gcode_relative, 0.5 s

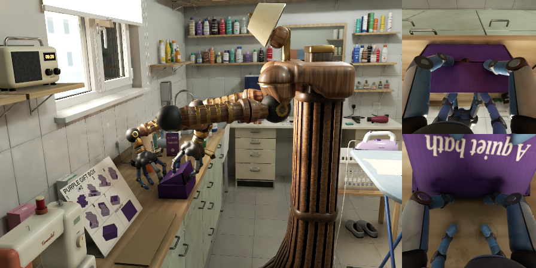R 718 -5 926, -43 7 -90, 63 74 -24, 100, tips 0 -60 179, 58 2 179, 0 60 179, -60 0 179. L 553 12 995, 42 1 -91, -65 70 -29, 99, tips 0 60 179, 66 6 179, -1 -58 179, -58 -1 179. Base. Camera 125 1763 1631, 18 -96 -23, -98 -18 -3

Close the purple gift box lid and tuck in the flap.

T1 G91 G1 X0.1 Y0.4 Z0.1 A0.0 B0.0 C0.0 S101.6
T1 M100 (thumb) 0.0 1.0 -0.3
T1 M100 (index) 1.2 -1.5 -0.8
T2 G91 G1 X1.9 Y0.3 Z-6.6 A-0.6 B9.6 C-0.4 S95.0
